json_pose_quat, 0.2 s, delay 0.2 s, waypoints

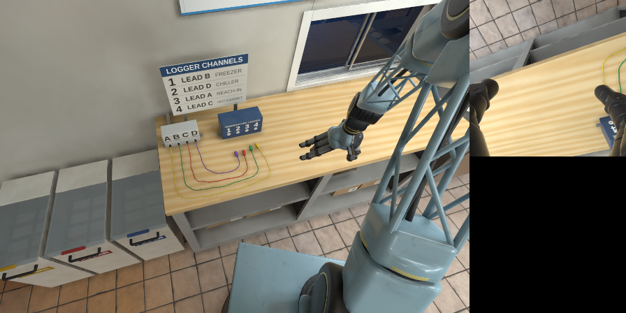R 615 -80 280, 8 3 -100, -6 100 2, 129, tips 0 -78 176, 30 119 162, 0 75 178, -30 119 162. Camera 12 216 1041, 57 10 -82, 17 -99 0
{"arm": {"position": [0.615, -0.080, 0.280], "rotation": [0.038, -0.029, 0.999, 0.012], "gripper": 0.129, "thumb": [0.000, -0.078, 0.176], "index": [0.030, 0.119, 0.162], "middle": [0.000, 0.075, 0.178], "ring": [-0.030, 0.119, 0.162]}}

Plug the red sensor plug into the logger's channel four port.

{"arm": {"position": [0.637, -0.019, 0.246], "rotation": [0.088, -0.059, 0.994, 0.027], "gripper": 0.103, "thumb": [0.000, -0.067, 0.176], "index": [0.030, 0.124, 0.157], "middle": [0.000, 0.057, 0.178], "ring": [-0.030, 0.124, 0.157]}}
